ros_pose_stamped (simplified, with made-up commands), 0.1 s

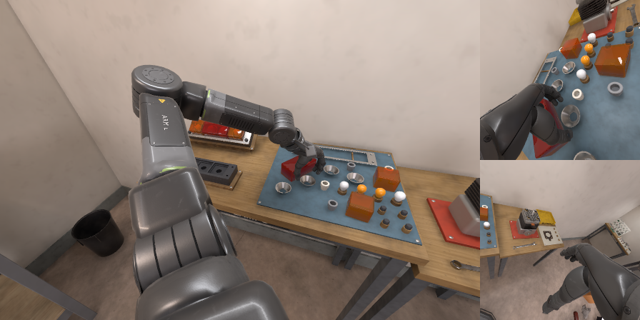R 433 -58 337, 0 0 -100, 100 0 0, 96, tips 15 -12 123, 21 106 124, 4 106 125, -13 107 122, -28 104 102. L 419 469 41, 0 0 -100, -100 -4 0, 60, tips 15 -9 124, 24 -84 125, 6 -84 125, -10 -40 66, -21 -39 60. Base. Head 69 36. Camera 64 84 485, 25 76 -61, 93 -36 -8
right_pose: {position: {x: 0.4328, y: -0.0576, z: 0.3369}, orientation: {x: 0.708, y: 0.707, z: -0.002, w: 0.000}}
right_gripper: {position: 0.0960}
right_thumb: {thumb_x: 0.0149, thumb_y: -0.0120, thumb_z: 0.1231}
right_index: {index_x: 0.0211, index_y: 0.1056, index_z: 0.1242}
right_middle: {middle_x: 0.0040, middle_y: 0.1063, middle_z: 0.1253}
right_ring: {ring_x: -0.0125, ring_y: 0.1067, ring_z: 0.1216}
right_little: {little_x: -0.0281, little_y: 0.1043, little_z: 0.1022}
left_pose: {position: {x: 0.4188, y: 0.4691, z: 0.0414}, orientation: {x: -0.721, y: 0.693, z: 0.000, w: 0.002}}
left_gripper: {position: 0.0599}
left_thumb: {thumb_x: 0.0150, thumb_y: -0.0093, thumb_z: 0.1244}
left_index: {index_x: 0.0237, index_y: -0.0844, index_z: 0.1254}
left_middle: {middle_x: 0.0059, middle_y: -0.0841, middle_z: 0.1253}
left_ring: {ring_x: -0.0100, ring_y: -0.0403, ring_z: 0.0662}
left_little: {little_x: -0.0215, little_y: -0.0393, little_z: 0.0596}
base: {forward: 0.0000, left: 0.0000, turn_left: 0.000}
head: {pan: 1.201, tilt: 0.621}

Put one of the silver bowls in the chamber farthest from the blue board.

right_pose: {position: {x: 0.4328, y: -0.0573, z: 0.3368}, orientation: {x: 0.707, y: 0.707, z: -0.002, w: 0.000}}
left_pose: {position: {x: 0.4196, y: 0.4671, z: 0.0322}, orientation: {x: -0.721, y: 0.693, z: 0.000, w: 0.001}}
left_thumb: {thumb_x: 0.0151, thumb_y: -0.0089, thumb_z: 0.1244}
left_index: {index_x: 0.0237, index_y: -0.0838, index_z: 0.1256}
left_middle: {middle_x: 0.0058, middle_y: -0.0843, middle_z: 0.1254}
left_little: {little_x: -0.0212, little_y: -0.0393, little_z: 0.0597}
base: {forward: 0.0000, left: 0.0001, turn_left: 0.000}
